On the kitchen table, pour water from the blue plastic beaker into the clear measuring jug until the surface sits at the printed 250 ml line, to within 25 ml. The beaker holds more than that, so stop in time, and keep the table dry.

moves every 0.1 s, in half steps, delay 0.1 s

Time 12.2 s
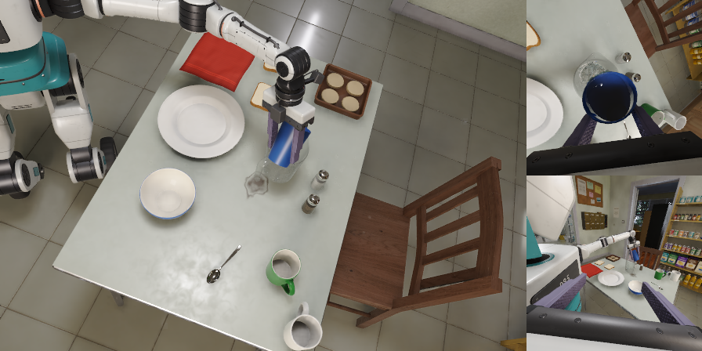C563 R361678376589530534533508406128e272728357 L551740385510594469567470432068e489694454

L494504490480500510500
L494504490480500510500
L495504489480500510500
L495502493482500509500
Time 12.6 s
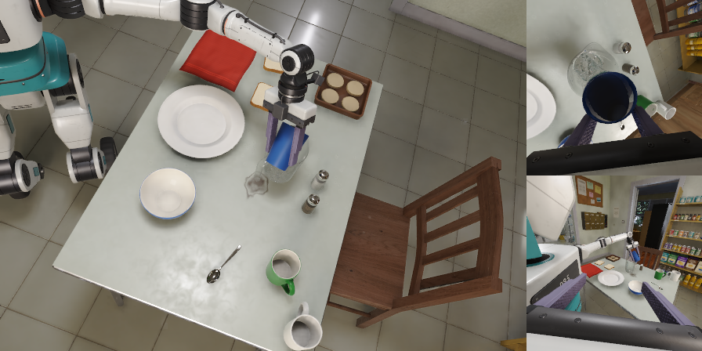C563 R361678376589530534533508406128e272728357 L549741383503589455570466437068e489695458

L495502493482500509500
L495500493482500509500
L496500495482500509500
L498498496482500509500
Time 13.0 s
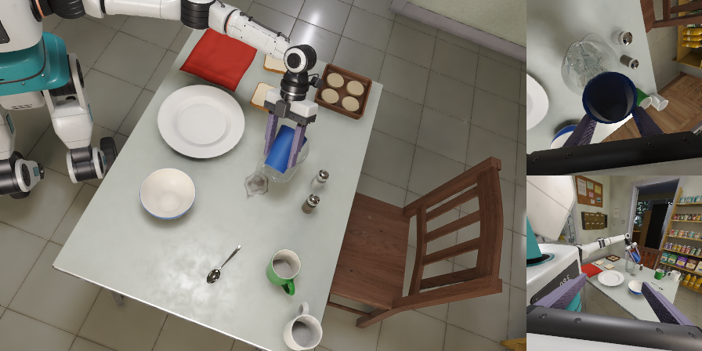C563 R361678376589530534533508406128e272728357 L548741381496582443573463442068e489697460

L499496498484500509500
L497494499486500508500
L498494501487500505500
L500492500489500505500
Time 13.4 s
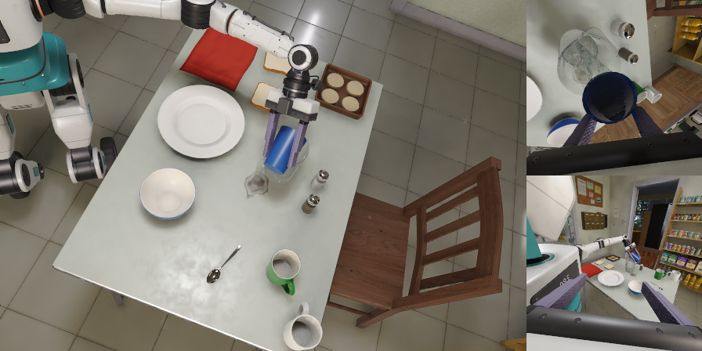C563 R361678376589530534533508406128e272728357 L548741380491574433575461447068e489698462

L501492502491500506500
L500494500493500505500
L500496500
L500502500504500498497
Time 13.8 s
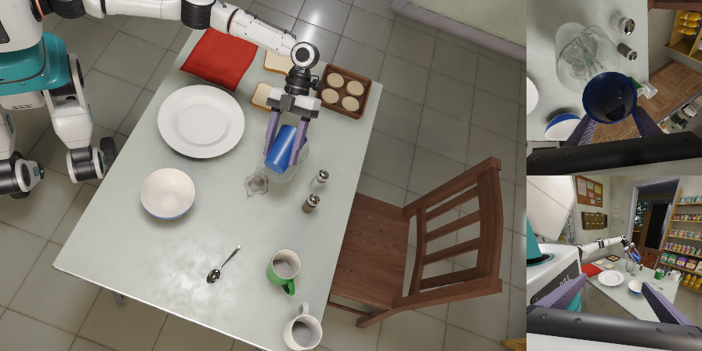C563 R361678376589530534533508406128e272728357 L548739380488568428577460450068e489699462

L500506500509500494500
L498510501518500491500
L500510504527500487500
L502504504530500483500
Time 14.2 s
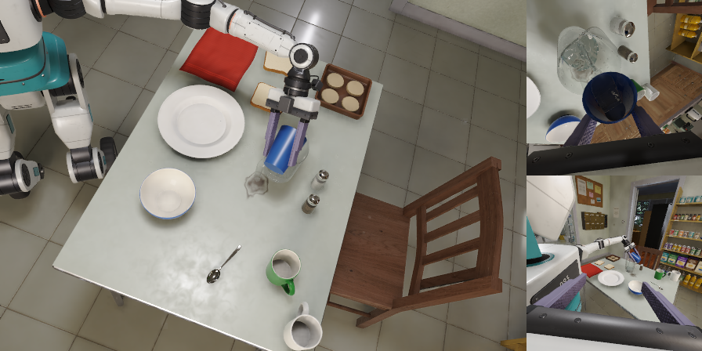C563 R361678376589530534533508406128e272728357 L548741380491573433575461447068e489698462

L505500507528500484500
L506498509521500489500
L505496507514500492500
hold
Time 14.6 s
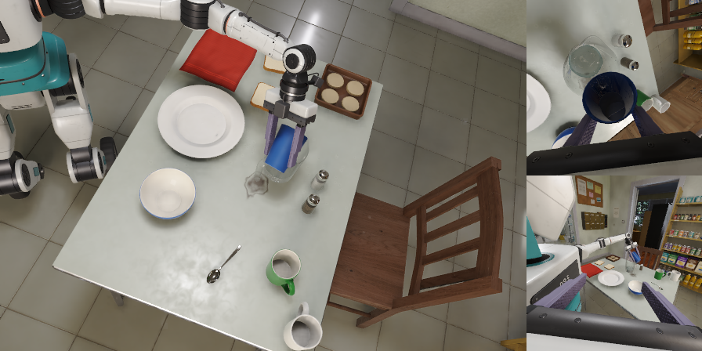C563 R360678376589530534533508406128e272728357 L549741382499586449571465440068e489696459

L498498501502500499500
hold
L500500500
hold
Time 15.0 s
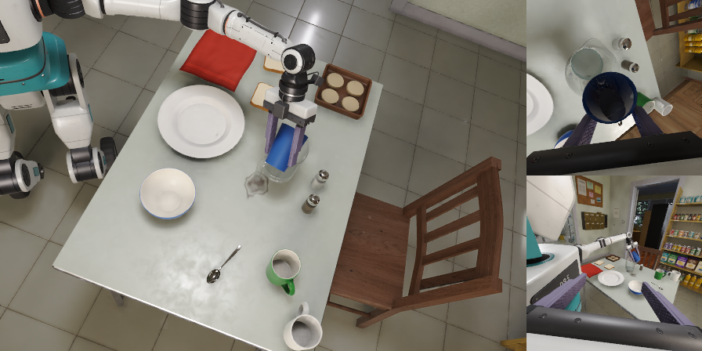C563 R360678376589530534533508406128e272728357 L549741382501587452571465439068e489696459

hold
hold
hold
hold
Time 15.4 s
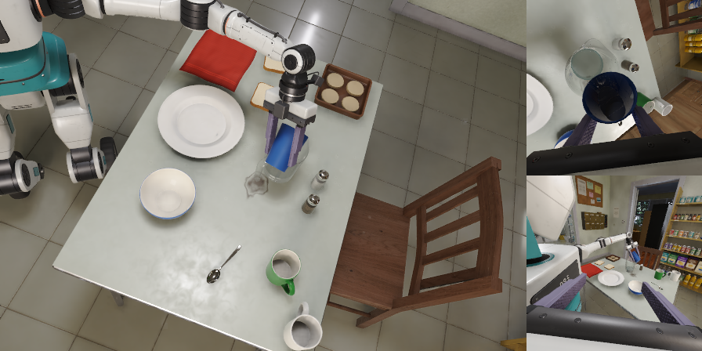C563 R360678376589530534533508406128e272728357 L549741382501587451571465439068e489696459

hold
hold
hold
hold
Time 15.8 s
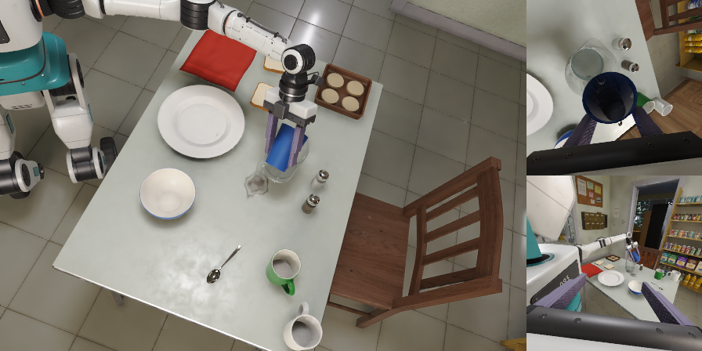C563 R360678376589530534533508406128e272728357 L549741382501587451571465439068e489696459

hold
hold
hold
hold
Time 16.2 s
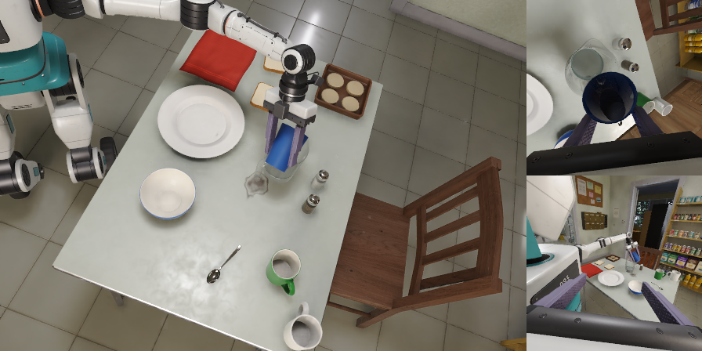C563 R360678376589530534533508406128e272728357 L549741382501587451571465439068e489696459

hold
hold
hold
hold
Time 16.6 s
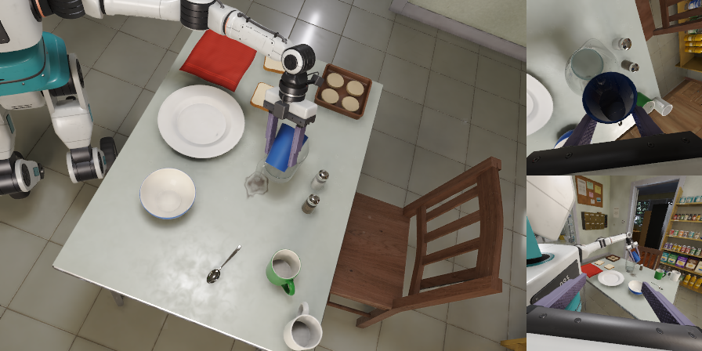C563 R360678376589530534533508406128e272728357 L549741382501587451571465439068e489696459

hold
hold
Re500500500 L501498502504500498500e500492500
L501496502509500494500
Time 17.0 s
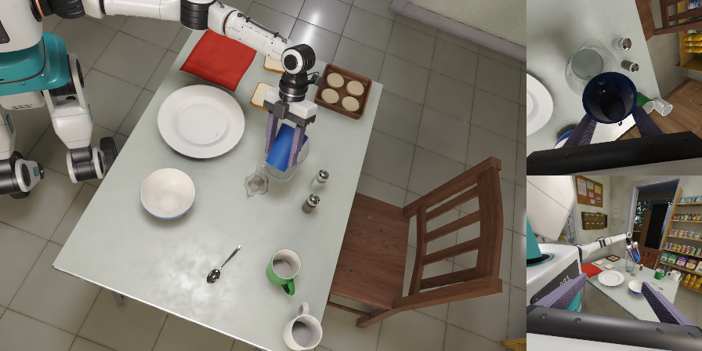C563 R360678376589530534533508406128e272728357 L549741382501587451571465439068e489696459

L495494498515502490500
L488496496521504483500
L481494490521508476500
L477492486515514472500
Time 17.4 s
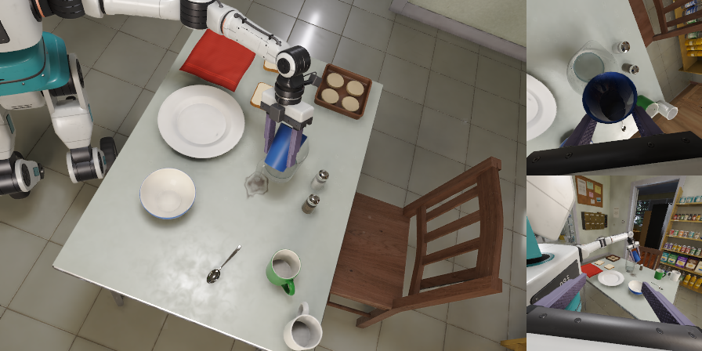C563 R361678376589530534533508406128e272728357 L548740382507592461567466434068e489694458

L470494480510520472500
L465496478508522473500
L463496474508524473500
L463496472507526475500
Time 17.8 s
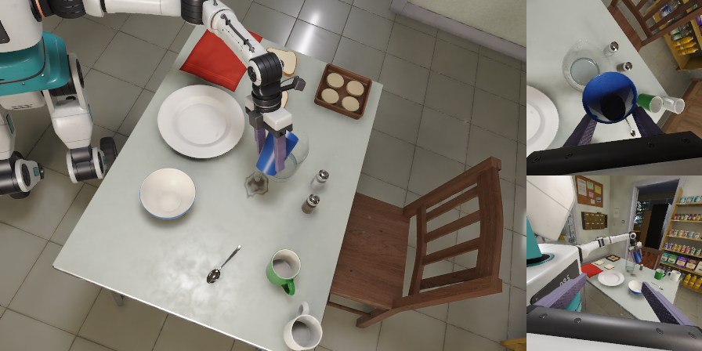C563 R361678376589530534533508406128e272728357 L542739378523592467550460423068e489695463

L460498471505528476500
L457498470504528477500
L457498470504528477500
L457498470504530479500
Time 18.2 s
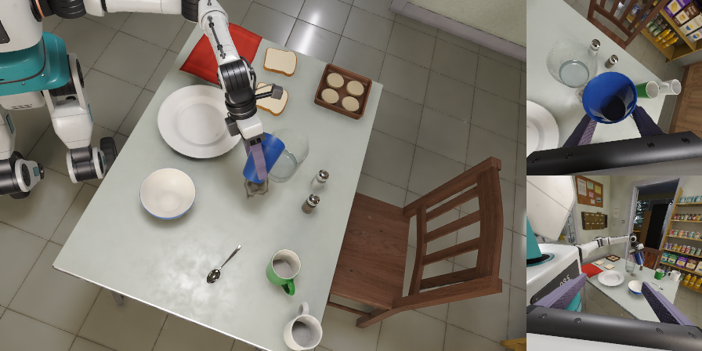C563 R361678376589530534533508406128e272728357 L533738372534588466525457413068e489695465

L455500469502530480500
L455502469502530480500
L455502469503532481500
L454504467505532481500
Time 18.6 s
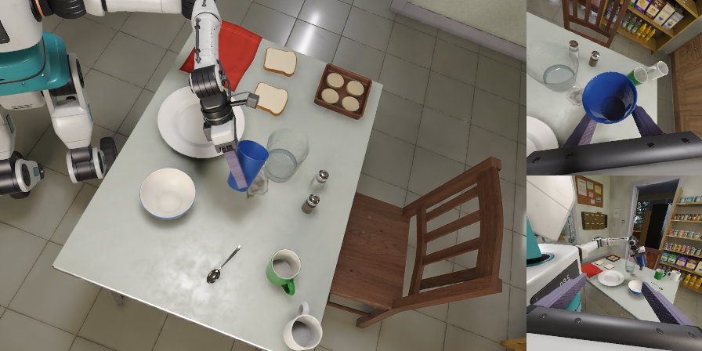C563 R360678376589530534533508406128e272728357 L523739365539582459497457410068e488696466

L452506468505532481500
L451506466504532483500
L452506468504532483500
L453508469504534483500
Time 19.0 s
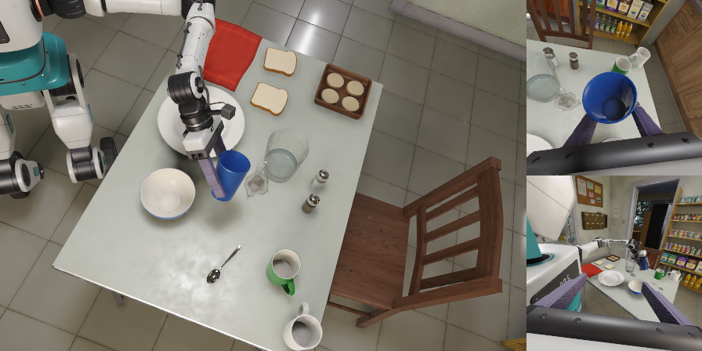C563 R360678376589530534533508406128e272728357 L513740358540578452469462413068e489697464

L452510468505534485500
Re500500500 L452510468505534485500e501496487
L452512468505534485500
L451512470505534487500
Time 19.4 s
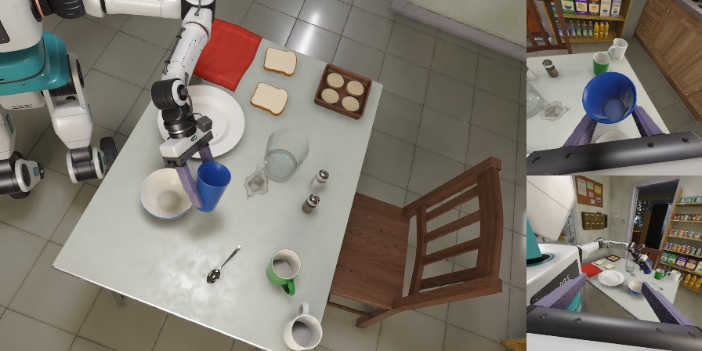C563 R361678376589530534533508406128e272728357 L502742351536575445444471423068e489697462

L452516472506534489500
L454518471506534489500
L454520471506534489500
L452522472506534489500
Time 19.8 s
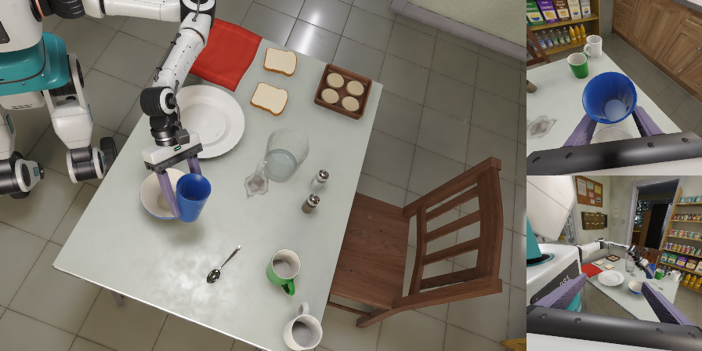C563 R360678376589530534533508406128e272728357 L492745344529575440423481439068e489697458

L455524473508534488500
L455528475509536490500
L455530475510536492500
L458534476510534492500
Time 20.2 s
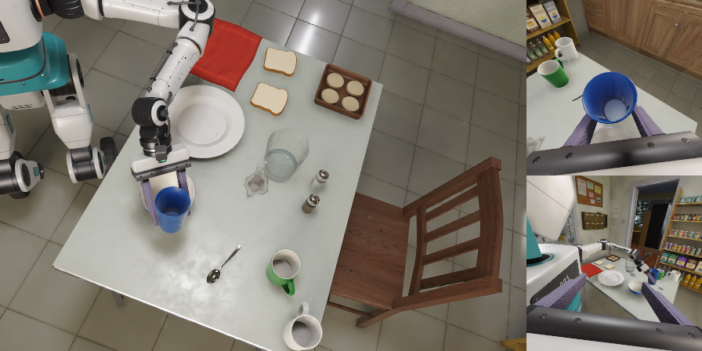C563 R360678376589530534533508406128e272728357 L482751338519576438408491461068e489699453

L458540476510534492500
L459548478510534494500
L459558480507532495500
L464568480501528497500e495514476
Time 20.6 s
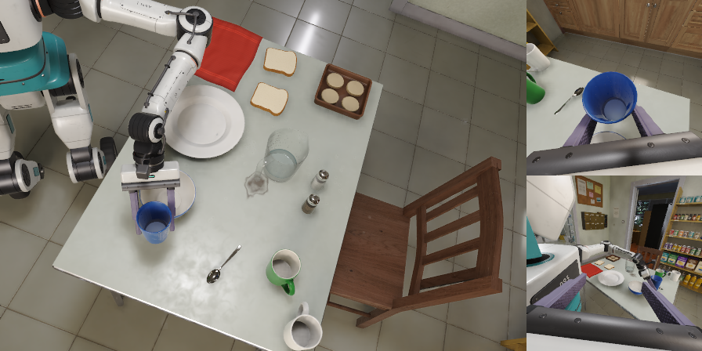C563 R360678376589530534533508406128e272728357 L472760333508580441401499486068e488701445

L472570485500520500500e495512476
L484562492500510500500e495516483
L492548497
L497534499
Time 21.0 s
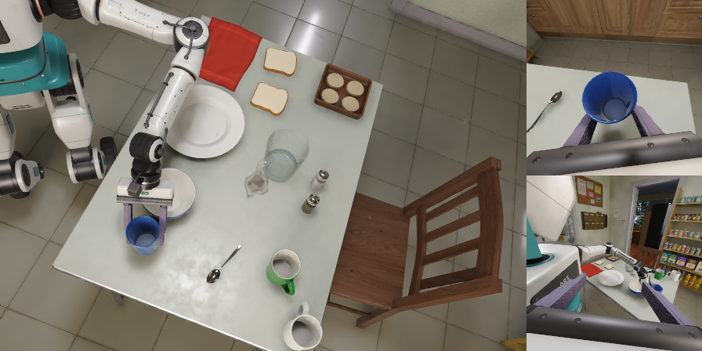C563 R360678376589530534533508406128e272728357 L466775330499581441400500501068e486704440

L500522500
L500514500
hold
hold
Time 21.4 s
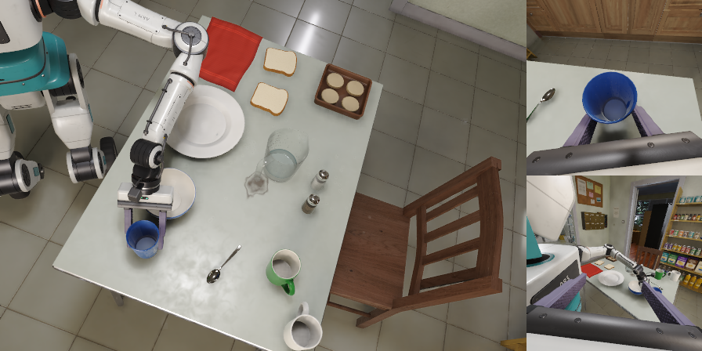C563 R360678376589530534533508406128e272728357 L466780330499581441400500501068e486706439

L500500500
hold
L500500500500500500536
hold
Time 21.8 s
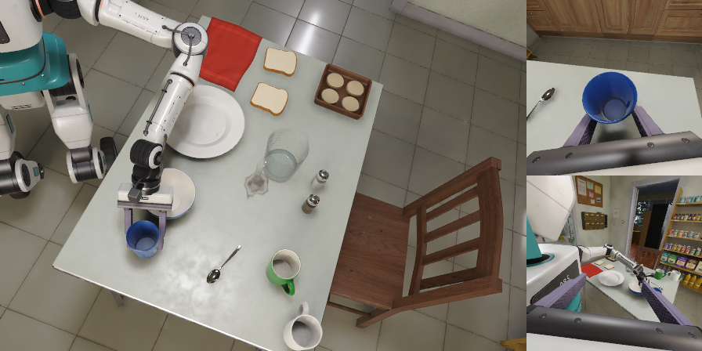C563 R360678376589530534533508406128e272728357 L466781330499581441400500501068e486706439

hold
hold
hold
hold
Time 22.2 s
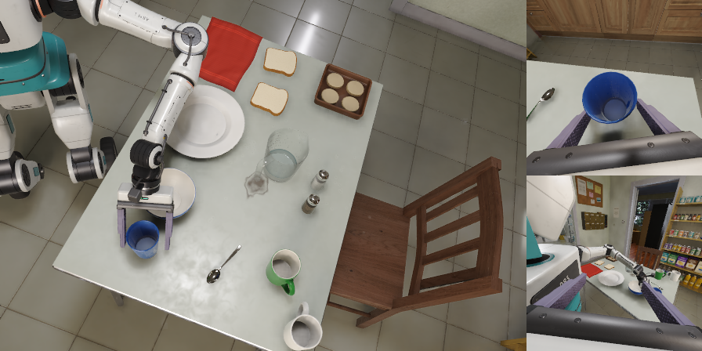C563 R360678376589530534533508406128e272728357 L466781330499581441400500501104e486706439

L501498502
L500490506
L500478515
L498458527
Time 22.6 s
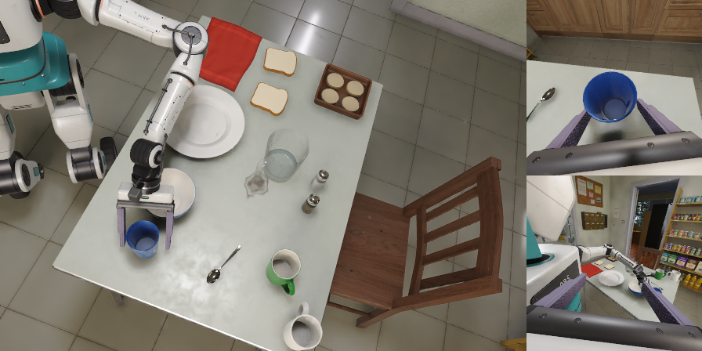C563 R360678376589530534533508406128e272728357 L466780330499581441400500501104e486706440

L499436535
L501416540
L500408543
L500410537
